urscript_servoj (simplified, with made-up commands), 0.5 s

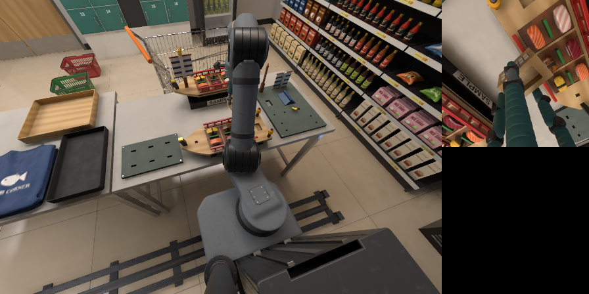R joints -6 24 28 84 -22 80 41, 596 -106 170, 1 0 -100, -99 -13 -1, 58. Torso joints 723. Base. Camera 6 148 726, 50 -16 -85, -30 -95 0
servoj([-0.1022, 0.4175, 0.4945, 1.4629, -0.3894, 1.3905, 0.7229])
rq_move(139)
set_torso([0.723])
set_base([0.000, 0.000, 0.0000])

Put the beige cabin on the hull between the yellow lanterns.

servoj([-0.0175, 0.5878, 0.3829, 1.7440, -0.3234, 1.1946, 0.6442])
rq_move(216)
